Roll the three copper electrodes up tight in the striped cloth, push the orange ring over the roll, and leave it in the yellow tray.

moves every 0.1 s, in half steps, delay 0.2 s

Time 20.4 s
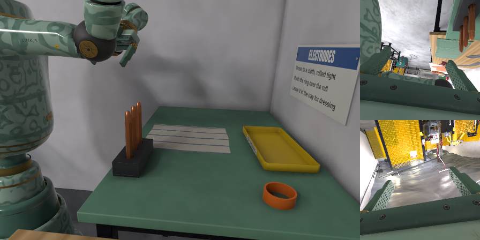C517 R417432351403489477522512403110e451504386 L441515442468569436590500456110e423501535

R599456629501568591500e445588387
R598478598500568579500e435566386
R590490568499564569500e428542384
R585496552495562564500e422522388
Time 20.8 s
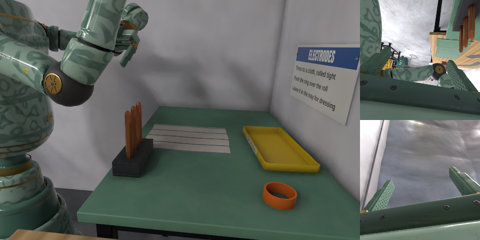C517 R437421379430430517466511407110e440523364 L441515442468569436590500456110e423501535

R588506544490562561500e420506395
R593520538485562558500e421492405
R602538532480562558500e422486415
R606556520476564558500e424482428
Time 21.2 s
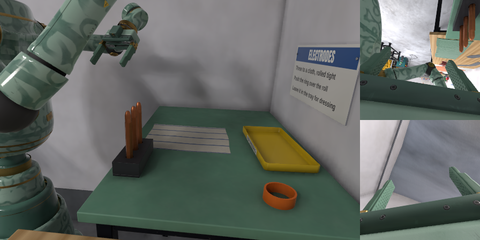C517 R457423389483412544428480433110e424525341 L441515442468569436590500456110e423501535

R605572503473566554500e429482443
R598582487468566551500e435480453
R590592476461562547500e441480461
R576600468456556544500e447480467
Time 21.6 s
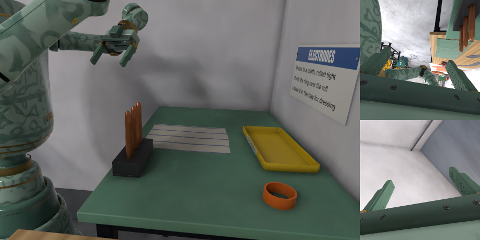C517 R481439390543428554422440481110e408521328 L441515442468569436590500456110e423501535

R561608466450550543500e453480473
R545610466444542541500e460478477
R530614471439532541500e465474480
R516614472437522540500e471470483
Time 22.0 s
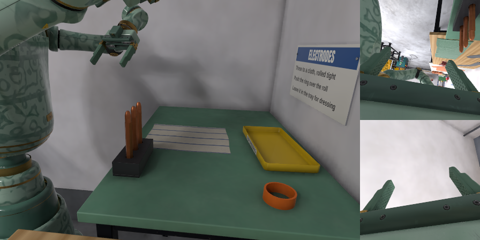C517 R495463383581469550448422535110e398517322 L441515442468569436590500456110e423501535

R502612473434514538500e477464484
R491608476435506536500
R483598478438498536500
R474588480439492534500e493460492
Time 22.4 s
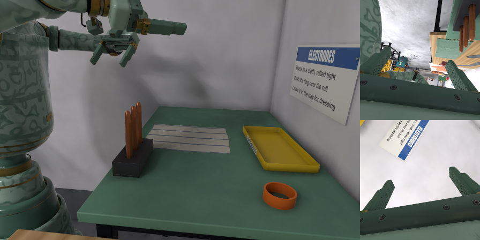C517 R496489377588517544474439575110e392511318 L441515442468569436590500456110e424502535

R466578483442486531500e495460493
R464568486449480528500e499466495
R462560490454478527500e502468497
R463550492460478525500e505474499
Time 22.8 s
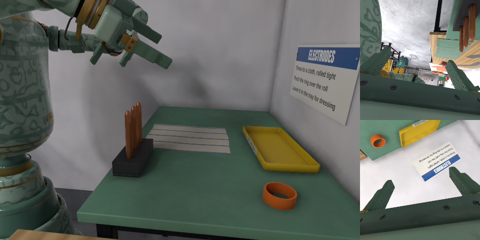C517 R489507373576554537475472593110e390504317 L441515442468569436590500456110e423502535

R463538492465478521500e505478499
R467532493471478518500e504482500
R472526496477480516500e505484499
R477518496481484512500e505482499
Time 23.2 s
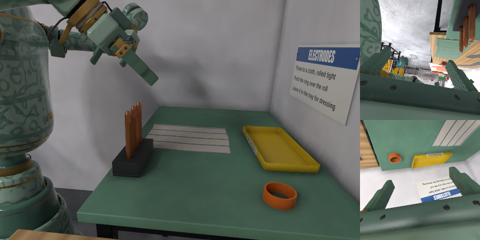C517 R481516371559574531462492592110e391499317 L441515442468569436590500456110e423501535

R483514497486488508500
R489506498492490507500
R493504500
R496502500
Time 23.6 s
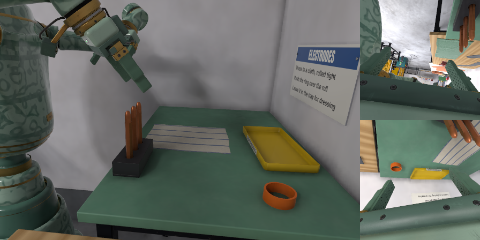C517 R477519371551581528452499588110e392497317 L441515442468569436590500456110e423501535

hold
R500498500498500499500
hold
hold
